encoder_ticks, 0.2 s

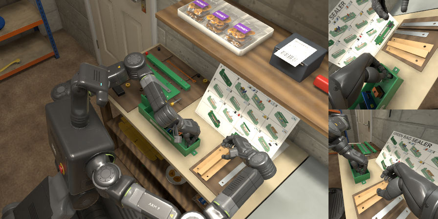R joints 106 65 -81 77 138 -79 -30, 519 -302 952, -28 43 -86, 64 75 17, 35, tips 15 22 124, 21 72 125, 4 72 125, -12 73 122, -28 74 109. L joints 110 -1 -91 98 60 -84 87, 464 -150 859, 1 -1 -100, -97 26 -1, 0, tips 13 -44 124, 16 -54 126, 7 -45 63, -10 -42 56, -22 -42 51. Torso joints 151. Base. Camera -14 -746 2000, 32 55 -77, 86 -51 0
3252,2788,1124,2921,3623,1148,1710,35,15,22,124,21,72,125,4,72,125,-12,73,122,-28,74,109,3298,2035,1015,3161,2731,1091,3032,0,13,-44,124,16,-54,126,7,-45,63,-10,-42,56,-22,-42,51,151,0,0,2048

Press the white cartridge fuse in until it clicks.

3254,2788,1126,2920,3623,1146,1711,35,15,22,124,21,72,125,4,72,125,-12,73,122,-27,74,109,3300,2035,1020,3158,2737,1086,3026,0,16,-54,121,18,-43,122,6,-45,63,-10,-43,56,-21,-42,51,149,0,0,2048
